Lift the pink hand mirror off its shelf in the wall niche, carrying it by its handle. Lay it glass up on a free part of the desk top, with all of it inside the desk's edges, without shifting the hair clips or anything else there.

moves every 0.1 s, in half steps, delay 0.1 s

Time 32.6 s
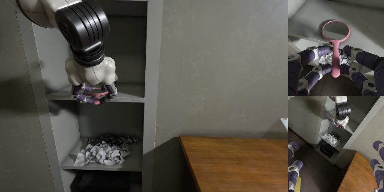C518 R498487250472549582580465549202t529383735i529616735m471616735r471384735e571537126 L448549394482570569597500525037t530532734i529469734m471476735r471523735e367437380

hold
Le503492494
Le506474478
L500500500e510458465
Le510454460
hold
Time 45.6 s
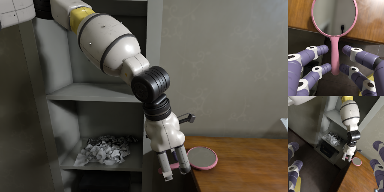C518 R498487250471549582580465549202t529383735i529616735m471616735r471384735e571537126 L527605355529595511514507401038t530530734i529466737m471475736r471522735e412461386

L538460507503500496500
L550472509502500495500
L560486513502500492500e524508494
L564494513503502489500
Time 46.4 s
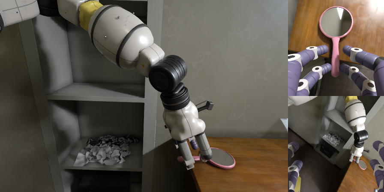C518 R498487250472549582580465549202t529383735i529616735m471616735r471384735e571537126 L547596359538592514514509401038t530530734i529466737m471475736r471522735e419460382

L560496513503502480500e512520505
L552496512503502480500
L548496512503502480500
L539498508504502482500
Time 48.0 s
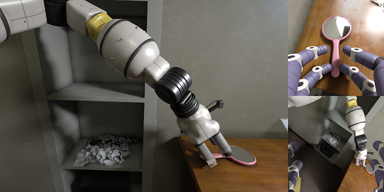C518 R498487250472549582580465549202t529383735i529616735m471616735r471384735e571537126 L567595363557580516514509401038t530530734i529466737m471476736r471522735e424467383

L500500500
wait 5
Lm500507498r500494498
Lm500502499r500498499
Lt500501500i500499500m500499500r500501500
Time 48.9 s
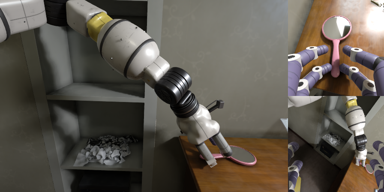C518 R498487250472549582580465549202t529383735i529616735m471616735r471384735e571537126 L567595363557580516514509401038t530530734i529466737m471475736r471522735e424467383

Lt500504500i500496500m500497500r500504500
Lt500506500i500494500m500494500r500507500
Lt500518501i500485499m500478499r500525500
Li500488498m500479499r500529499
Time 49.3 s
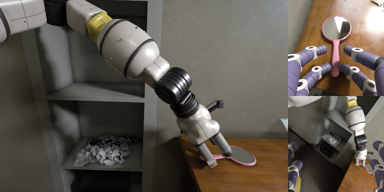C518 R498487250472549582580465549202t529383735i529616735m471616735r471384735e571537126 L567595363557580516514509401045t530533734i529463737m471473736r471525735e424467383

L500500500t500510501r500529499
Li500498499r500521499
hold
L500502500
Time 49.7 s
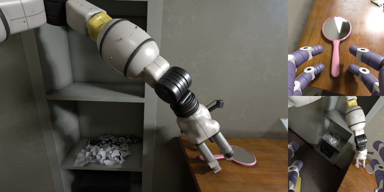C518 R498487250472549582580465549202t529383735i529616735m471616735r471384735e571537126 L567595363557580516514509401071t530548735i529451735m471452735r471553733e423467383

Lr500503501
L500500500r500500501
L500498500r500498502
L500494500r500496502
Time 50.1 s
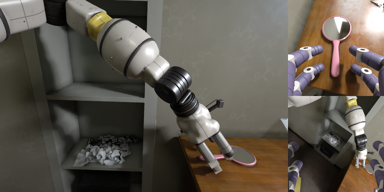C518 R498487250472549582580465549202t529383735i529616735m471616735r471384735e571537126 L567595363557580515514509401071t530548735i529452735m471452735r471557734e423467383

L500484500r500494501
L500472500r500493500
L498456496501498497500r500494500
L496442493
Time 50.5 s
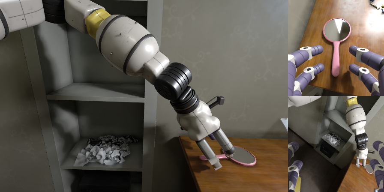C518 R498487250471549582580465549202t529383735i529616735m471616735r471384735e571537126 L567591363558580516514509401071t530548735i529452735m471452735r471551735e422465383

L490428485500496496500
L483416477499494494500e464462497
L474416466499490494500e463462495
L472418461501488493500e470462491
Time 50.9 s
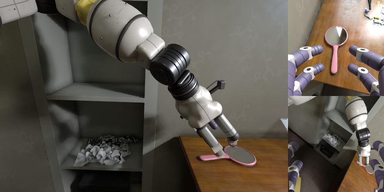C518 R498487250471549582580465549202t529383735i529616735m471616735r471384735e571538126 L564575359561578518518508402070t530548735i529452735m471452735r471548735e416458383

L474432462501488493500
L479444466500490496500
L483462473499492498500e488496502
L490472482501496497500e490518515
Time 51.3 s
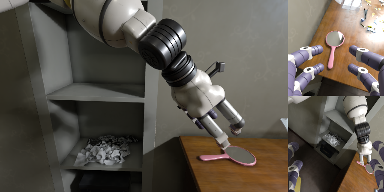C518 R498487250471549582580465549202t529383735i529616735m471616735r471384735e571537126 L559561352563575523526507404070t530548735i529452735m471452735r471548735e411451381

L493490492e494520515
L499496498e497510506
L502500499498500501500
hold
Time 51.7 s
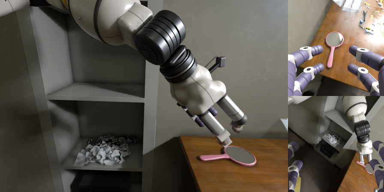C518 R498487250472549582580465549202t529383735i529616735m471616735r471384735e571537126 L558559350563574524528507404070t530548735i529452735m471452735r471548735e409453383

L501500502
hold
hold
hold
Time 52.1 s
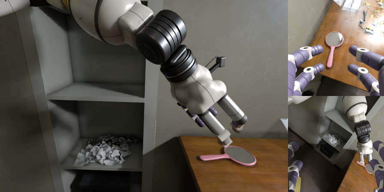C518 R498487250472549582580465549202t529383735i529616735m471616735r471384735e571537126 L558559350563574523528507404070t530548735i529452735m471452735r471548735e409454383

hold
hold
hold
hold
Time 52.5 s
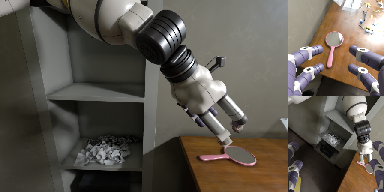C518 R498487250472549582580465549202t529383735i529616735m471616735r471384735e571537126 L558559350563574523528507404070t530548735i529452735m471452735r471548735e409454383

hold
hold
hold
hold
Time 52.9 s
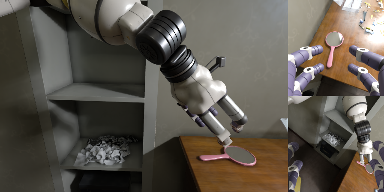C518 R498487250472549582580465549202t529383735i529616735m471616735r471384735e571537126 L558559350563574523528507404070t530548735i529452735m471452735r471548735e409454383

done
